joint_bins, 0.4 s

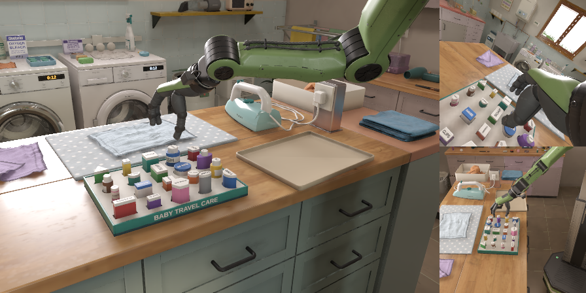R joints -4 38 99 -62 63, 484 -449 167, 20 -7 -98, 66 -73 19, 60, tips 15 9 124, 24 84 125, 6 84 125, -10 40 66. Torso joints 928. Base. Camera 427 379 467, -7 -92 -39, -100 7 2

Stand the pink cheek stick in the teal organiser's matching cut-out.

done
